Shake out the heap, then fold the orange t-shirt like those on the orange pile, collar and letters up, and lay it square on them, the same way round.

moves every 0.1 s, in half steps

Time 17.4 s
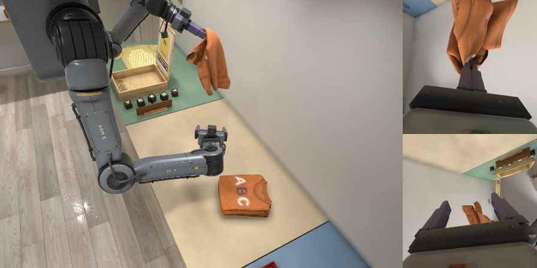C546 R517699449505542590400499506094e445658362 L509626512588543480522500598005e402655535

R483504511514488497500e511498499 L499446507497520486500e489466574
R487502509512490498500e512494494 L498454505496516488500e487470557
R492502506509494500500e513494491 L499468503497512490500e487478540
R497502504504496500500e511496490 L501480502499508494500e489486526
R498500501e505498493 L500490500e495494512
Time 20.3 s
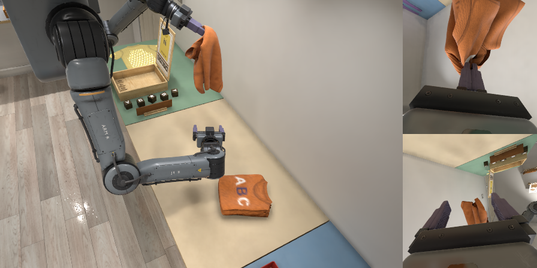C546 R514699451499534594400500499094e449657360 L509624514587539471532499595005e397649549

L502660499509502527500e461528468
R497502495500500500500 L497660495507500526500
L496540497502500508500
R502498504 L501384502495500482500
L501306502490500467500
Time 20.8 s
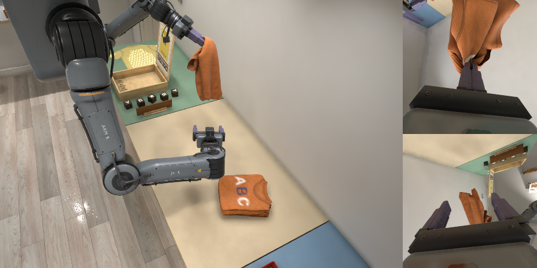C546 R514699451499534594400500499094e449657360 L509631513586543471533500595005e394651547

R501500502 L498466501497500495500
L500662500508502528500
L497662495507502526500e458532463
L497542499503500505500
L501384502494498480500
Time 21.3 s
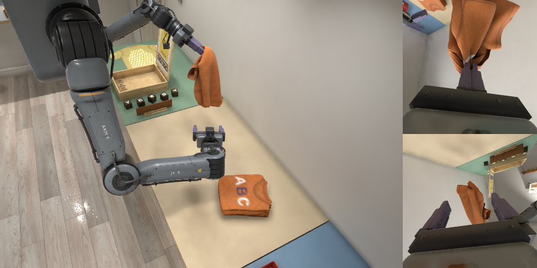C546 R514699451499534594400500499094e449657360 L508644513582549471533500594005e391653544

L500306500488500468500
L501466502498502496500
L500662500510502528500e461526468
L497662495508500525500
L496564497503498510500
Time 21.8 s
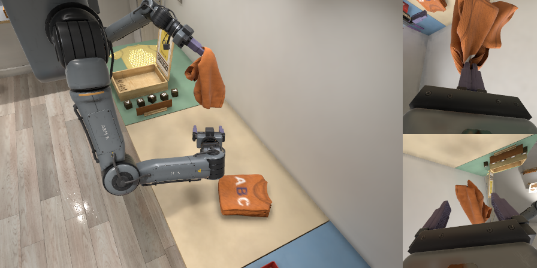C546 R514699450499534594400500499094e449657360 L508649513581552472533500594005e391653544

L499510503
hold
hold
hold
hold
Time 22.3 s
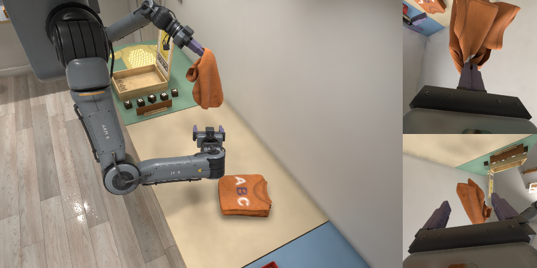C546 R514699451499534594400500499094e449657360 L508649513580553472533500595005e391653544

hold
hold
hold
hold
hold
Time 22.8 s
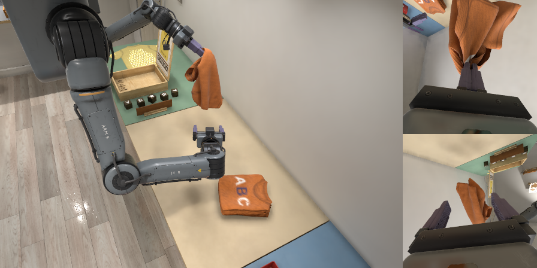C546 R514699451499534594400500499094e449657360 L508649513580553472533500595005e391653544

hold
hold
hold
hold
hold
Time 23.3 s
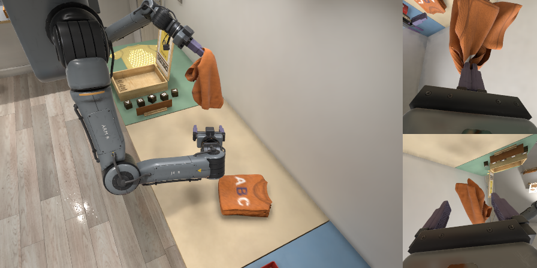C546 R514699451499534594400500499094e449657360 L508649513580553472533500595005e391653544

hold
hold
hold
hold
hold
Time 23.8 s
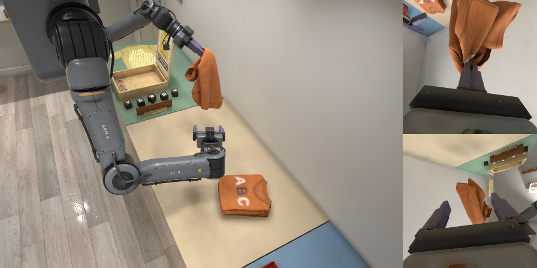C546 R514699451499534594400500499094e449657360 L508649513580553472533500595005e391653544

hold
hold
hold
hold
hold
hold
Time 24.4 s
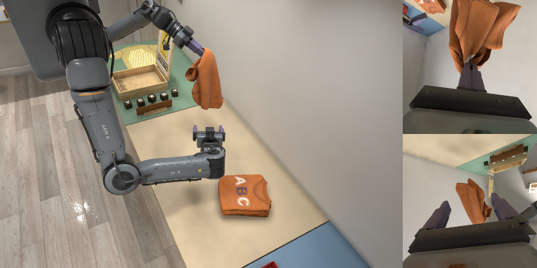C546 R514699451499534594400500499094e449657360 L508649513580553472533500595005e391653544

hold
hold
hold
hold
hold
R494498505500502500500
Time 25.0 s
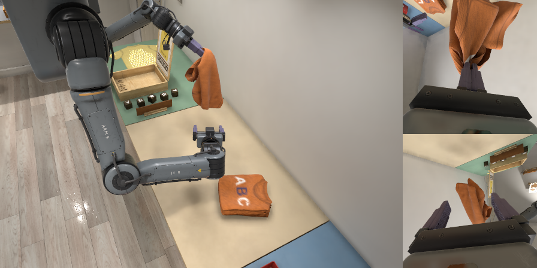C546 R514699451499534594400500499094e449657360 L508649513580553472533500595005e391653544

R489496513502506499494
R477496525504514498500
R467492535504520500489
R457490543506524499500
R457488547505526497483
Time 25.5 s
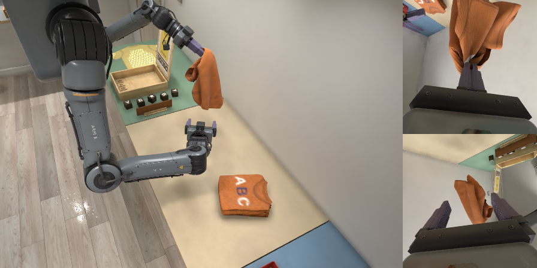C546 R507697458513531594401501513086e432660364 L508649513580553472533500594005e391653544

R453486549505528497500
R453486549506528499494
R453486547506528499500
R453486549507530496495e390478566
R451488548507528496500e395470571
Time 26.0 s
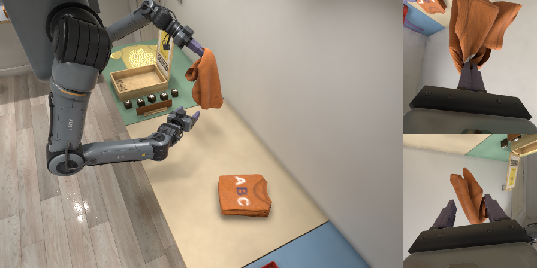C546 R494694472538525589408501539066e402658378 L508649513580553472533500594005e391653544

R455488544506526499500e411466562
R475490526502516499500e453478522
R493496508500506500500e496496484
R502500499500502500495e515504465
R489498510502506499500e503498476
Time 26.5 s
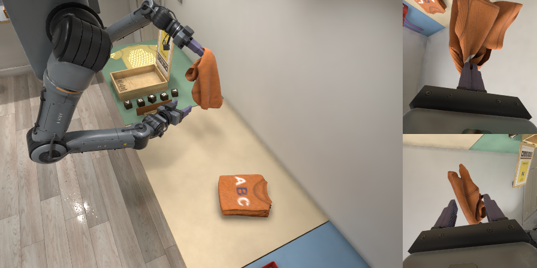C546 R488692478549523584414501551061e392653381 L508649513580553472533500595005e391653544

R474494525504514498500e472486508
R471492526504514500500e463482524
R479494520503512501500e474486516
R491496509
hold
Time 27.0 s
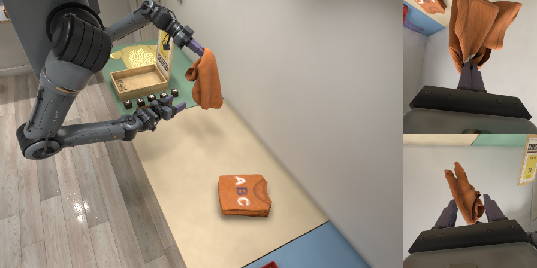C546 R483690483558521579419500559061e386650384 L508649513580553472533500595005e391653544

hold
hold
hold
hold
hold
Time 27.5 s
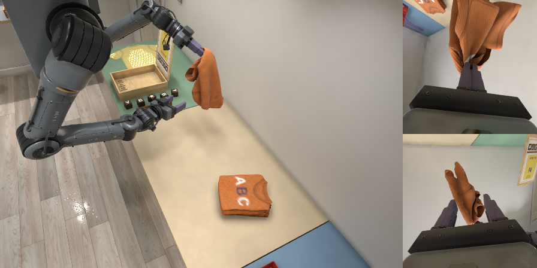C546 R483690483558521579419500559061e386650384 L508649513580553472533500595005e391653544

hold
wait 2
R502508504502502499500
R507516505
R514530509501502497500
R520542512503504496497
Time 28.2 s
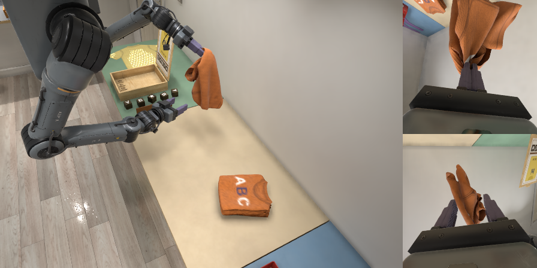C546 R485696484559519578420500560061e389652385 L508649513580553472533500595005e391653544

R525550518504506498500
R529552521504506498500e542522523
R532550522503508496500e546522523
R533548524503508496500e543520531
R533542528504506498500e544520533
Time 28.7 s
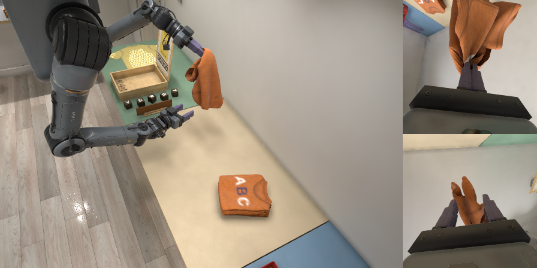C546 R493709491565514575425500566058e400658393 L508649513580553472533500595005e391653544

R535534529504506498500e551520525
R535528529503506496500e551516525
R536524531503506496500e551512528
R537518532502506499500e549510529
R540512533502504499500e547508530
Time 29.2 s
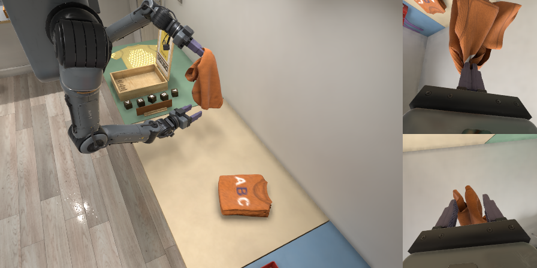C546 R504716499569510571428500570058e414662400 L508649513580553472533500595005e391653544

R540508538e553506529
R539508540e556504529
R538506539e551502528
R532504535e545500526
R524502524e533498519
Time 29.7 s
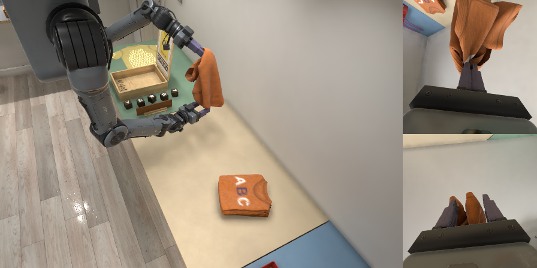C546 R513717510569510571428500570058e429663409 L508649513580553472533500595005e391654544

R514500513e518496513
R505500506
hold
hold
R500500500500500500480
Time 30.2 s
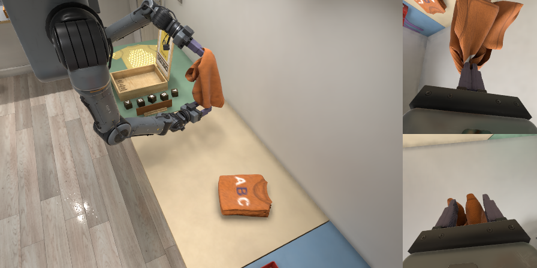C546 R515717511569510571428500570058e431663411 L508649513580553472533500595005e391653544

hold
hold
hold
hold
R500500500500500500497
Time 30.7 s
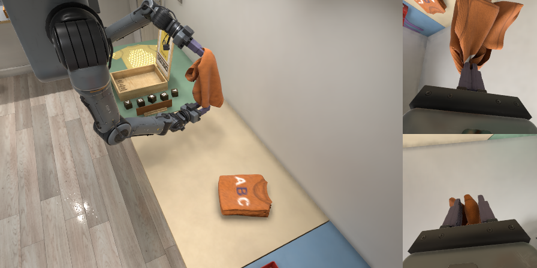C546 R515717511569510571428500570037e431663411 L508649513580553472533500595005e391653544

hold
hold
R500500500500500500490
R500500500500500500490
R500500500500500500490
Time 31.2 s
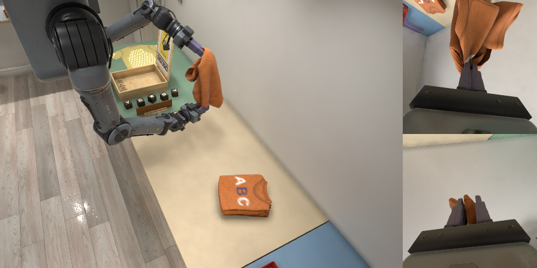C546 R515717511569510571428500570020e431663411 L508649513580553472533500595005e391653544

R500500500500500500490
hold
hold
R500498500500500500492
R500498500500500500492
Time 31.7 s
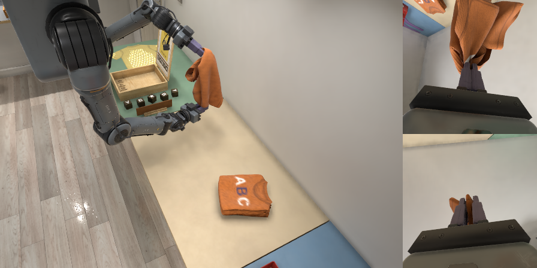C546 R515717511569510571428500570017e431663411 L508649513580553472533500595005e391653544

R500500500500500500492
hold
hold
R500500500500500500495
hold
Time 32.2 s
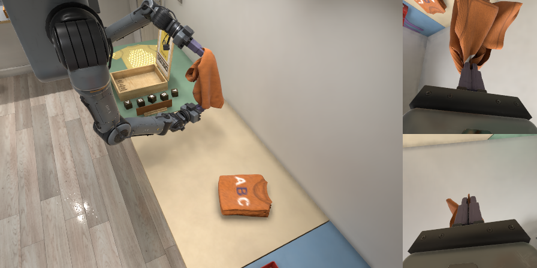C546 R515717511569510571428500570006e431663411 L508649513580553472533500595005e391653544

hold
hold
hold
hold
hold
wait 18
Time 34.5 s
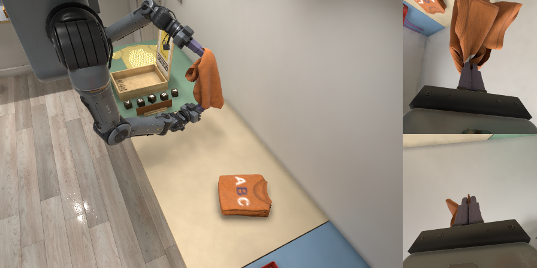C546 R515717511569510571428500570006e431663410 L508649513580553472533500595005e391653544

hold
hold
hold
hold
hold
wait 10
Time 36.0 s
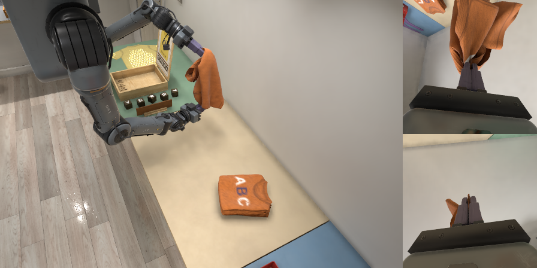C546 R515717511569510571428500570006e431663411 L508649513580553472533500595005e391653544

hold
hold
hold
hold
hold
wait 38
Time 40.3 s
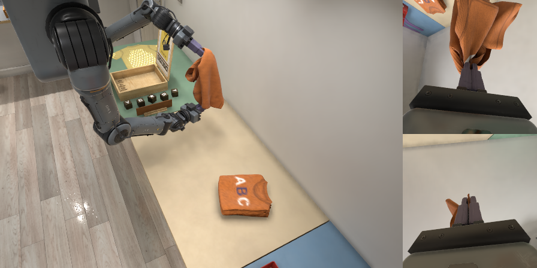C546 R515717511569510571428500570006e431663411 L508649513580553472533500595005e391653544

hold
hold
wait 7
R502498495498498501500 L500500504
R503494485496496502500 L500500509
R509490470496494505500 L502502517501502502500
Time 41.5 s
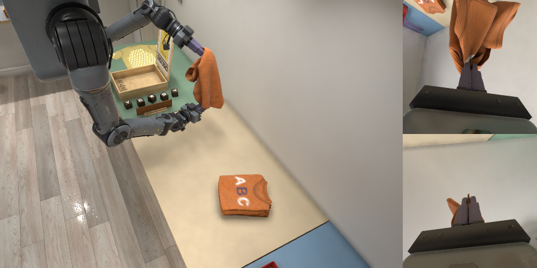C546 R515717509568511572427501569006e431663408 L508649514580553472533500595005e391653544

R513484460494492505500 L504506525
R517476450492488506500 L503508532501500502500
R515472447490486507500 L504508534501498502500
R515468447490486507500 L504510534501498502500
R515466451490486507500 L502514530502500504500
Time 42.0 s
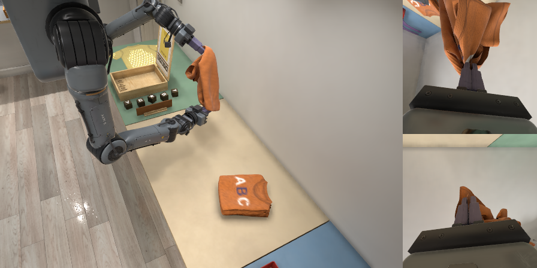C546 R519710496559522578420501561006e430665391 L509651522579555473533500594005e390651548

R512466458490486507500 L502516526
R510462463490486507500 L502516521501500502500
R507462469490486507500 L501518515499500503500
R505460475489488506500 L500520509499500503500
R504456482491488505500 L501522506501502502500
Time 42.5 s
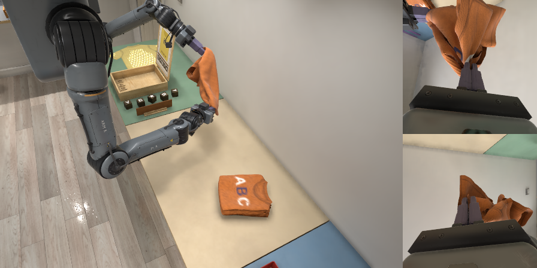C546 R521700486547533581413501550006e435663377 L510656527578557473533500594005e390650549

R502454487495488503500 L501528502
R503448489496490502500 L500532500500504500500
R501444488495490503500 L500540500500504500500
R501442488495490503500 L500544500500504500500
R503440489495490503500 L501546497500504500500
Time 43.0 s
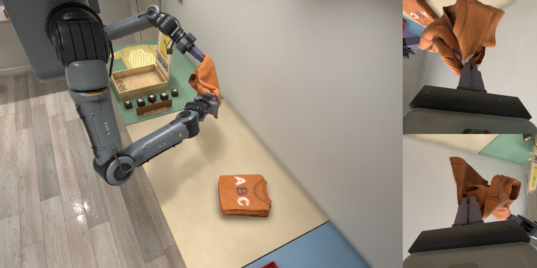C546 R522685483538539584409500541006e442661370 L510666528576557470536500593005e387652547

R501440493495490503500 L500546500
R501438493495490503500 L500546500500504500500
R499438494495490503500 L500542500
R500436496495490503500 L500536500500504500500
R498436496495490503500 L498530501
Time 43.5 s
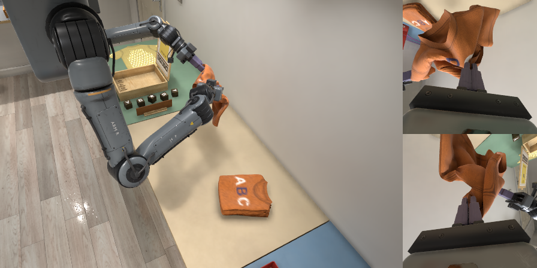C546 R522668481530544585406500533006e454658366 L510678527575557468539500592005e385653545

R499438498495490503500 L498526501500504500523
R499440503496490502500 L497518499499502498500
R498440505500490500500 L498510501500500496540
R497440508500492500500 L495506503499500494540
R497440511500492500500 L493504504496502493540
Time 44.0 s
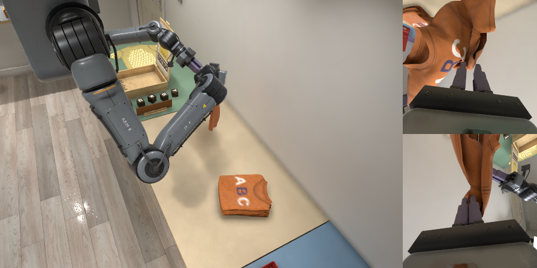C546 R521651481522547586403500525006e468653367 L509683528576555466541500591027e382654544

R498442513500492500500 L488500504495504491540
R498442513500494500500 L485494501494506489525
R498442513500496500500e545482526 L477488503491506487500
R498444514500496500500e543480527 L468482503489508483503
R498444514e549466513 L456476503491510482500
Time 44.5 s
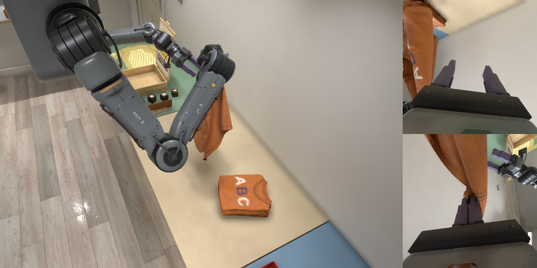C546 R520635485518547587402500520006e481648373 L504680528580543458546501589064e375654544

R498444514500496500500e556454500 L450472504491510482500
R497448515e555452498 L441466504491510482500
R497448515501496502500e552450500 L436462507491510482496e443492498
R497452515e546450498 L437460506490510485500
R498460513500498500500e539456498 L443464503491508487500
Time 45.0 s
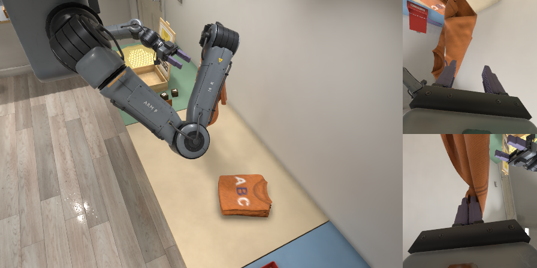C546 R520621489515547587402500517006e496634373 L487671530581526448554500584060e360651544

R498474510e523472501 L456474503495506491500
R498484505500498500500e512486505 L474484502497504495500
Re504496503 L490490503
hold
R500500500
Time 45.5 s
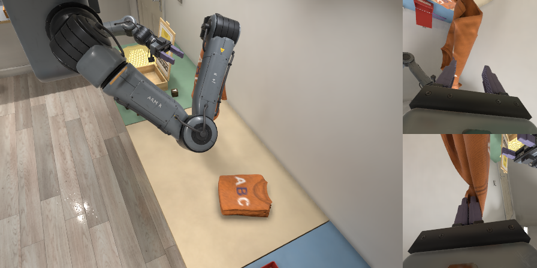C546 R519617490514547587401500516006e499630374 L481666530581521445556500583060e354649544

hold
hold
hold
hold
hold
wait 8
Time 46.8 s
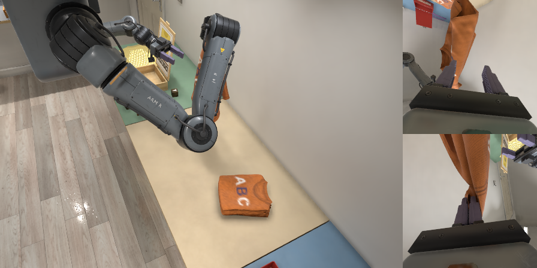C546 R519617490514547587401500516006e499630374 L481666530581521445556500583060e354650544

hold
hold
hold
hold
hold
